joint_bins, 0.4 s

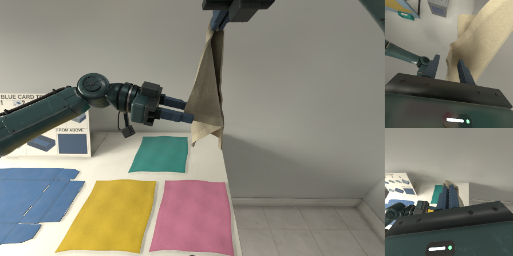R joints 109 26 -62 102 63 -95 -123, 512 -53 1343, 82 19 -54, 24 -97 1, 4. L joints 76 45 -68 102 134 -46 -52, 467 9 1162, 1 -97 -26, 100 1 1, 44. Torso joints 420. Base. Head 0 35. Camera 117 0 1364, 81 0 -58, 0 -100 0

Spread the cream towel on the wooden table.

128 128 128 128 128 128 128 0 128 128 128 128 128 128 128 92 128 128 128 128 128 128
